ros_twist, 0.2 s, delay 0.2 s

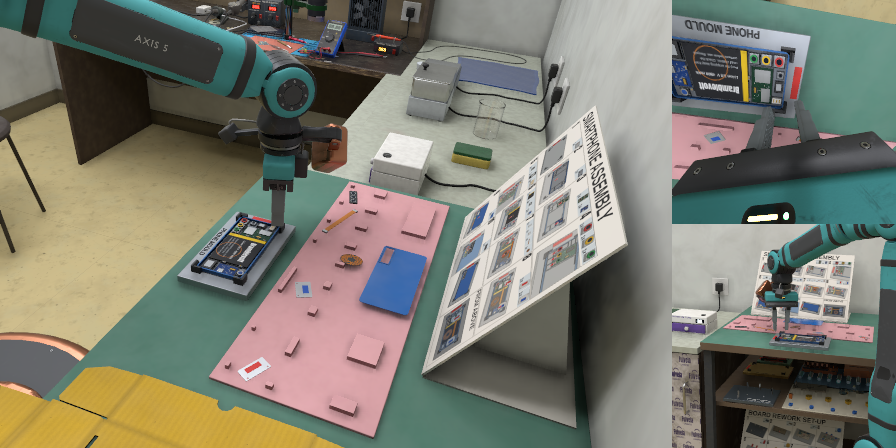R 463 373 47, 0 -1 -100, -36 93 0, 30. Camera 749 -311 523, -21 81 -55, 95 31 9

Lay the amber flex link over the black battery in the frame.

twist: {linear: {x: 0.133, y: 0.121, z: 0.001}, angular: {x: 0.01, y: -0.01, z: 1.28}}
gripper: {position: 0.030}
